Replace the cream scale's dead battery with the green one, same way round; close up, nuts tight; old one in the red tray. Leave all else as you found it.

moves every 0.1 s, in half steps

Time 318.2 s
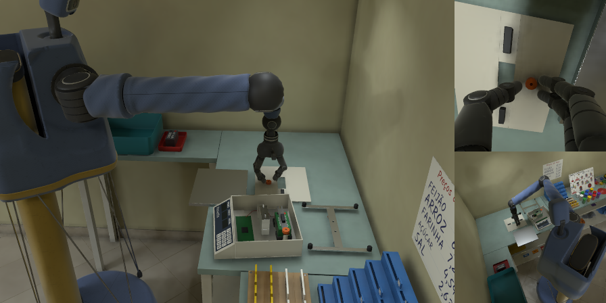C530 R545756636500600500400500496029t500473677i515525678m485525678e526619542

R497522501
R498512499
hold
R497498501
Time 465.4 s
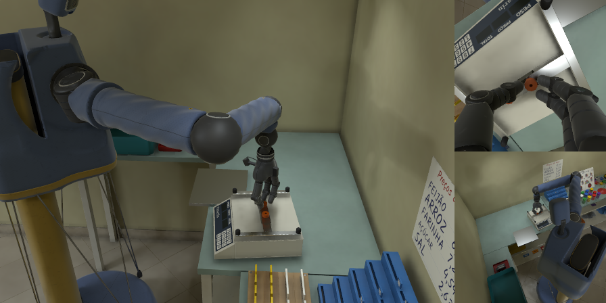C530 R533733564500600500549500587023t500476677i515522678m485522678e493617469

R497498501500402500500e498494499
R498498499498402499500
R499494502499402497500
R499496502500402500500e500496500
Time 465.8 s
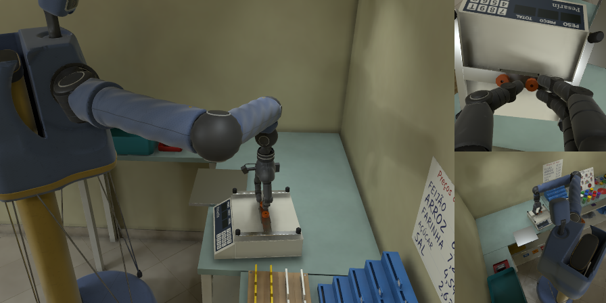C530 R533733563500600500479500598024t500476677i515523678m485522678e493616468

R499498502500400500500
R501496503498402499500
R497498501498402499500e501496503
R497496503498402499500
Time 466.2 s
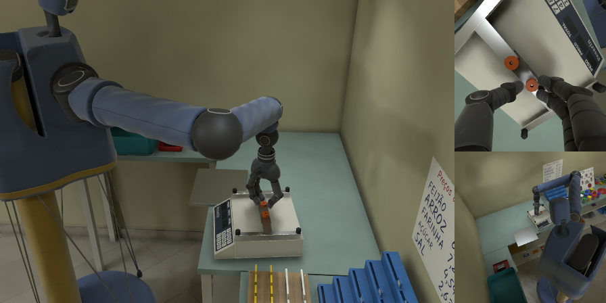C530 R534734564500600500420500559024t500476677i515523678m485522678e494615469

R497496503498400499500
R498496504500402500500e499496497
R499496502500400500500
R497496501501400498500
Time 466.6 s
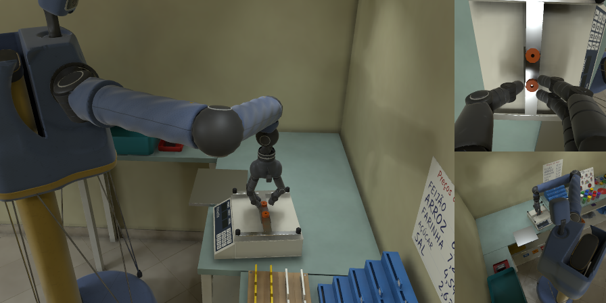C530 R534733564500600500400500491024t500476677i515523678m485522678e494613470

R495498502498400499500e499496497
R497498503498402499500
R498496505498402499500e503492503
R497496503500402500500
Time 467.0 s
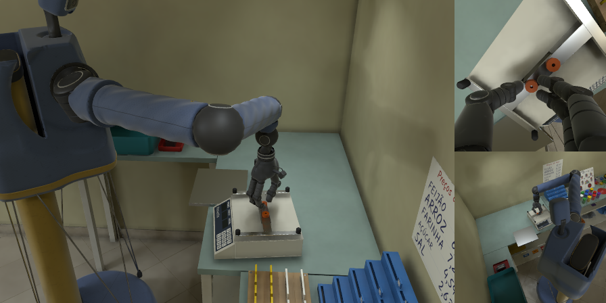C530 R533734564500600500432500427024t500476677i515523678m485523678e494612471

R495496502500402500500e498494499
R496498500500402500500
R496496500500402500500
R496496500498402499500e500496500
